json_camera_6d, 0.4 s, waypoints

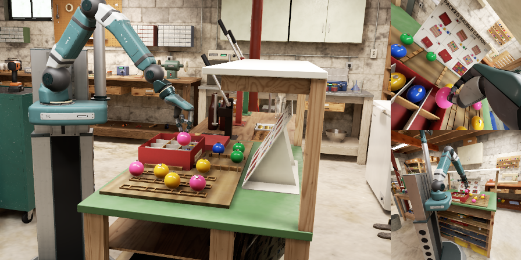R -42 -3 1508, 0 98 19, 94 6 -33, 1, tips 15 35 124, 16 58 125, 7 44 67. Base. Camera 1308, 3 -98 -20
{"arm": {"position": [-0.042, -0.003, 1.508], "rotation": [0.338, -0.183, 0.923, 0.941, 0.062, -0.332], "gripper": 0.001, "thumb": [0.015, 0.035, 0.124], "index": [0.016, 0.058, 0.125], "middle": [0.007, 0.044, 0.067]}, "base": [0.000, 0.000, 0.000]}

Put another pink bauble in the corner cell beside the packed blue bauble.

{"arm": {"position": [-0.046, 0.069, 1.525], "rotation": [0.337, -0.184, 0.923, 0.941, 0.063, -0.331], "gripper": 0.001, "thumb": [0.015, 0.039, 0.123], "index": [0.016, 0.054, 0.124], "middle": [0.007, 0.044, 0.067]}, "base": [0.000, 0.000, 0.000]}
